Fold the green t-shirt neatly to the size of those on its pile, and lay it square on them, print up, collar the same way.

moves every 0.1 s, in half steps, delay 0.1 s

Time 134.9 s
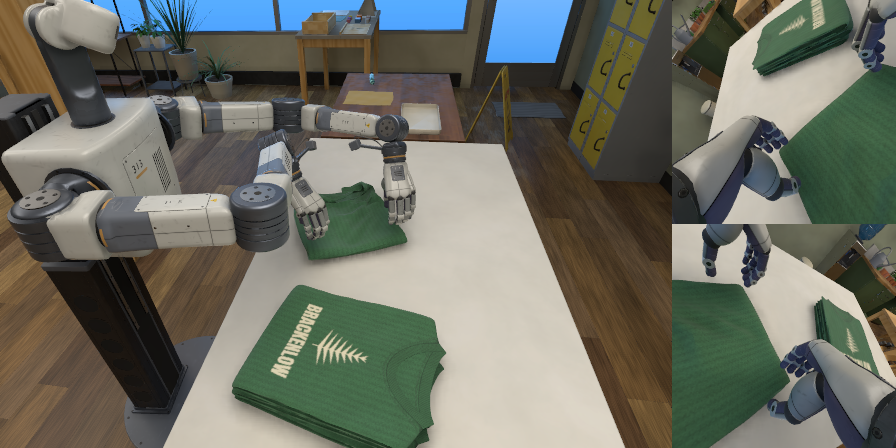C537 R479657457491599508572512431047t515518624i521580625m504580625r488581622l473583609e465599388 L533657470498599514487486598052t515486625i521420625m504418625r488419622l473417609e463608528

R508522479503526502500t499496500i500499500m500499500 L505520479503502500500t500493499i500503500m500502500r500502500
R510522480503526502500t500497500r500498500l500498500 L504520481503502500500t500498500m500503500r500502500l500502500
R509520481503524502500t500495501i500501501m500499501e500504493 L506520482t500493500i500504500
R509520481502524501500t500499500m500501500r500498500l500498500e501486491 L505520484503502500500t500501500i500501500m500503500r500502500l500502500
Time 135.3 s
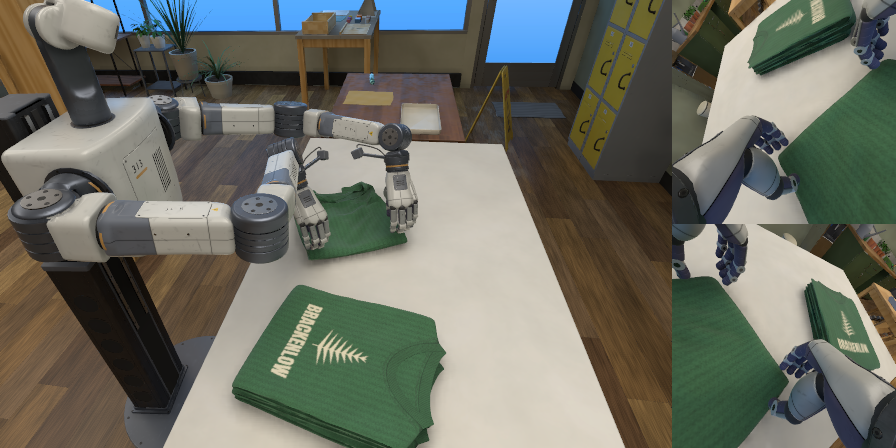C537 R481661452491599512558515420046t515517624i521578625m504579625r488579622l473581609e465603386 L534661466498599515489484598046t515483624i521422625m504421625r488421622l473419609e465610523

R507520483502522501500t500505500i500497500m500499500e502482494 L505518484
R506518485502520501500t500501500i500499500r500498500e501492496 L503518485t500502500i500501500
R507516487502518501500t500505500i500497500m500498500e500498497 L504516488502500501500i500501500m500501500l500501500
R505514489502516501500t500498500i501500500e500496500 L503514490
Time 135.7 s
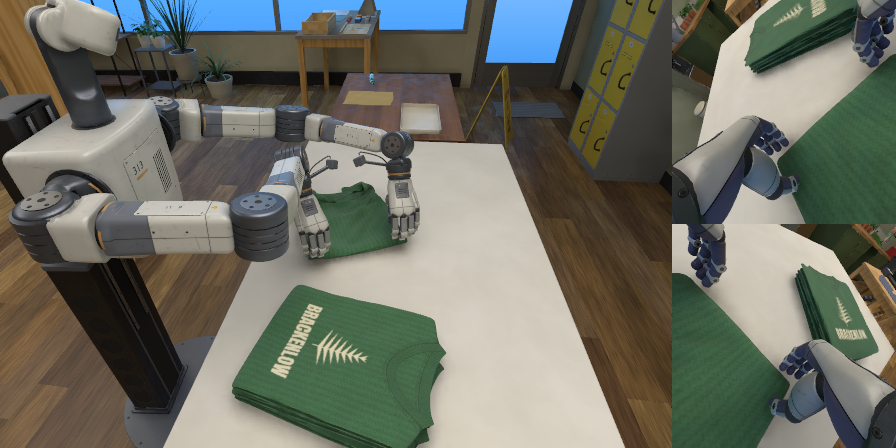C537 R483665449492599515545517412043t515519624i521577626m504578625r488577622l473579609e465601384 L535665463498599516489483598044t515483624i521424625m504423625r488423622l473421609e466611519

R503512492e501496496 L502510494
hold
Rt500499500
hold
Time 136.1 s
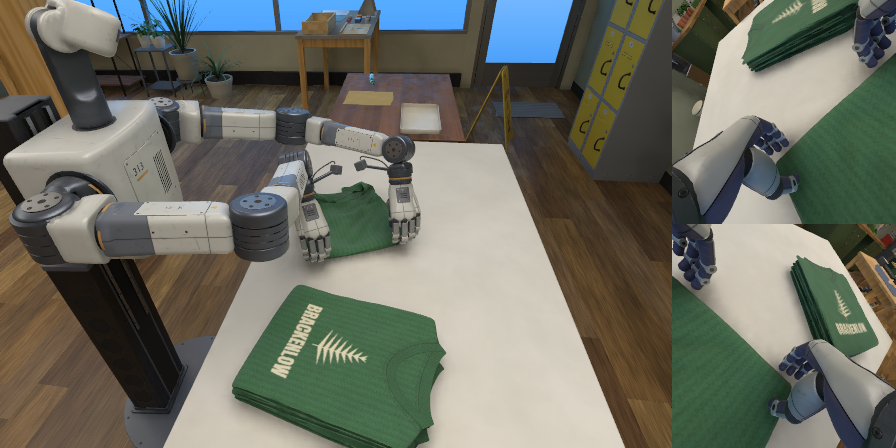C537 R483667448493598516540517410044t515517624i521576625m504577625r488577622l473579609e465600384 L535667462497598517489483598044t515483624i521424625m504424625r488423622l472421609e467612517

hold
R501504498t500503500i499498500r500499500l500499500 L500504497501502498500t500497500i500502500m500501500r500501500l500501500
R502508497t501508499i499495499m500498499 L501510496t500492499i500504499m500502499
R502512494502500501500t500503500i500498500m500499500r500498500l500498500 L501514496t500497500i500502500m500501500r500502500l500502500
